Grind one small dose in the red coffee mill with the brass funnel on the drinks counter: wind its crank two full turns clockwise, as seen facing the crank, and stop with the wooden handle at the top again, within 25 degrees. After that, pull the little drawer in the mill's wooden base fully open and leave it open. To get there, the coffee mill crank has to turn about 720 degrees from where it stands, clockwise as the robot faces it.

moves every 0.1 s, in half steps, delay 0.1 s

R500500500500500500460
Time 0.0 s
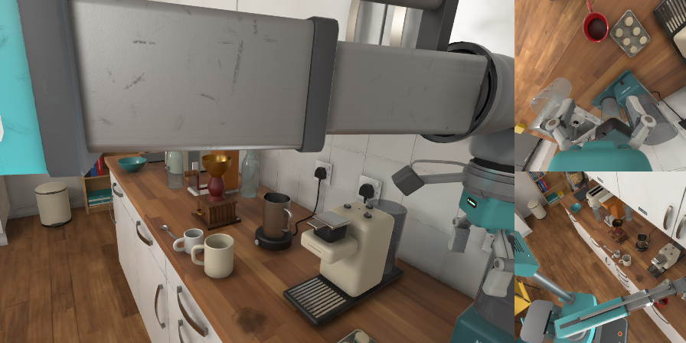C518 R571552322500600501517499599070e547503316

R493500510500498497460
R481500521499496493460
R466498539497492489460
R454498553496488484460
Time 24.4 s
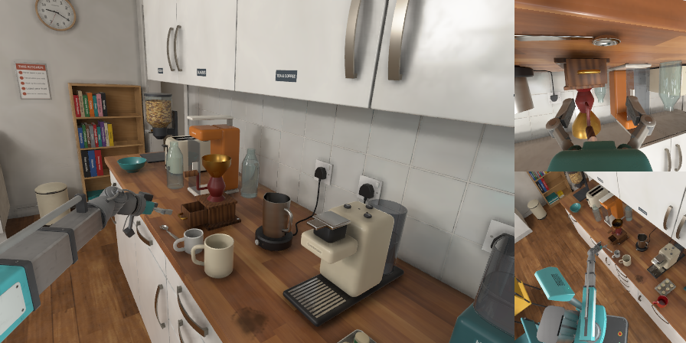C518 R432613479554542573419500559069e404592418

R500498500
R500498500
hold
hold
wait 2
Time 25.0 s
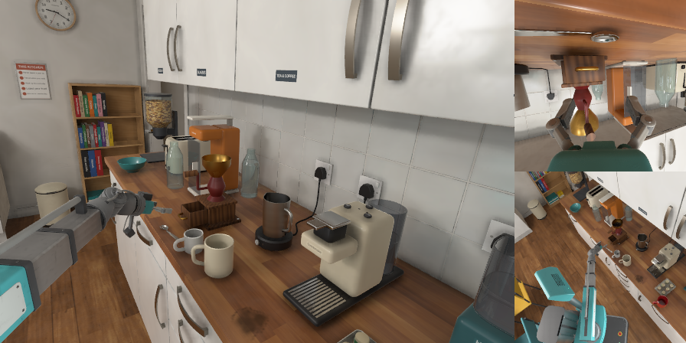C518 R431612479553540575418500557069e404592417

hold
hold
hold
hold
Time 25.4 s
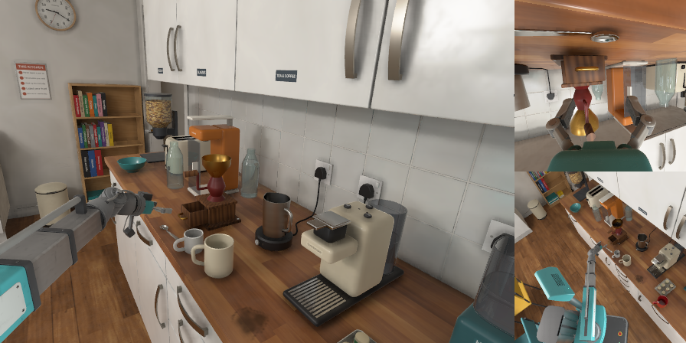C518 R431612479553540575418500558069e404592417

hold
hold
hold
hold
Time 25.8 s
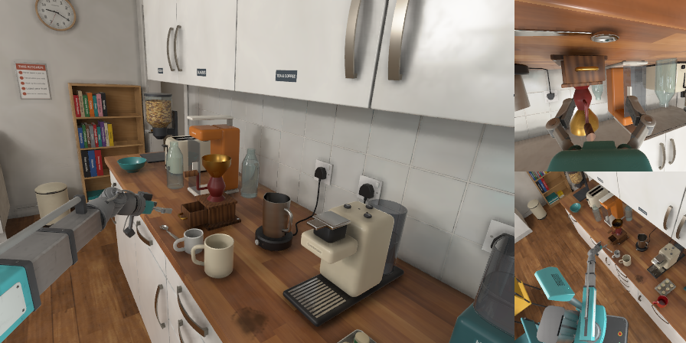C518 R431612479553540575418500558069e404592417

done
